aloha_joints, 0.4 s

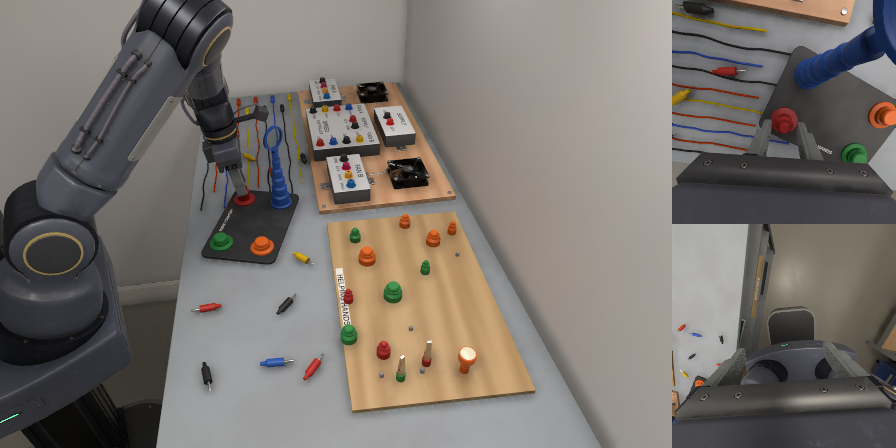R joints -61 23 -9 87 -9 87 54, 303 54 325, 0 0 -100, 0 -100 0, 110. L joints 90 26 -54 109 58 52 -99, -173 521 53, 3 14 -99, 97 -25 0, 35. Torso joints 533. Base. Camera 711 337 671, -70 32 -64, 44 90 -3
[1.579, 0.446, -0.938, 1.905, 1.014, 0.905, -1.736, 0.32, -1.070, 0.394, -0.153, 1.521, -0.150, 1.513, 0.951, 1.00, 0.533, 0.000, 0.000, 0.000]

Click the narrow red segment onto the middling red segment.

[1.545, 0.406, -0.964, 1.919, 0.973, 0.907, -1.704, 0.32, -1.070, 0.395, -0.153, 1.522, -0.150, 1.512, 0.951, 1.00, 0.533, 0.000, 0.000, 0.000]
